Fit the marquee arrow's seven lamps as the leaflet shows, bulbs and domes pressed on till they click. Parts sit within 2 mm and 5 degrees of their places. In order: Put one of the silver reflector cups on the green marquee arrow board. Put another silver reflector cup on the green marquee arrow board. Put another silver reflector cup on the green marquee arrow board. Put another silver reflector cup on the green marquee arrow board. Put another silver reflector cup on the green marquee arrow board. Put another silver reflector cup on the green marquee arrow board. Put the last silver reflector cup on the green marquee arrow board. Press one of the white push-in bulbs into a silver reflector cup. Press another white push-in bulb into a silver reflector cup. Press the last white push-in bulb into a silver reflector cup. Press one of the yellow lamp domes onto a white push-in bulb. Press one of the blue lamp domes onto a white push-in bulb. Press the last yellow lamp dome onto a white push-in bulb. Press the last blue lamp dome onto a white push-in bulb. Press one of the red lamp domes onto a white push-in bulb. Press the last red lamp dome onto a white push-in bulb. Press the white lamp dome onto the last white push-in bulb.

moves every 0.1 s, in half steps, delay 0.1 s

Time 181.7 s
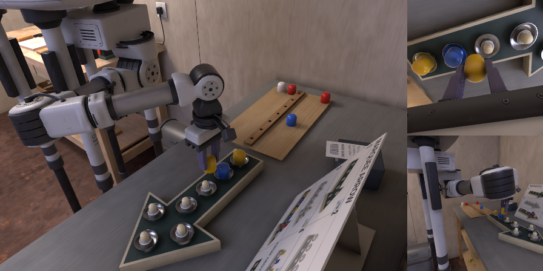C534 R493624392497600504430500428034e405575383

R490504482
hold
hold
hold
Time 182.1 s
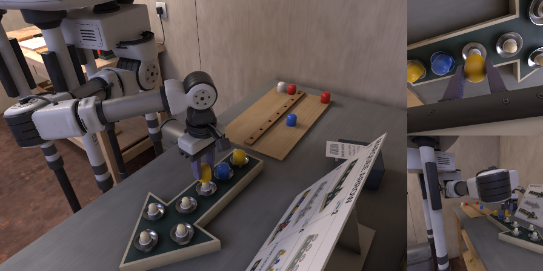C534 R491625390496600503430500428034e404576383

R502518500
R502536500
R502542500
R502534500
R500526500
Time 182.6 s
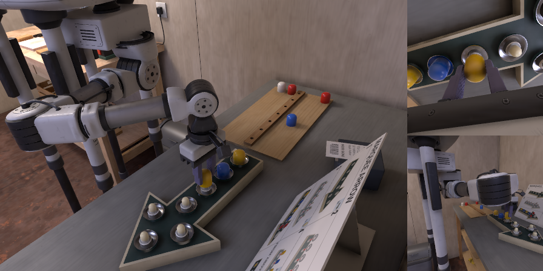C534 R492631390496600503430500428034e404579383

R500522500
R500520500
R500518500500500498500
R500518500
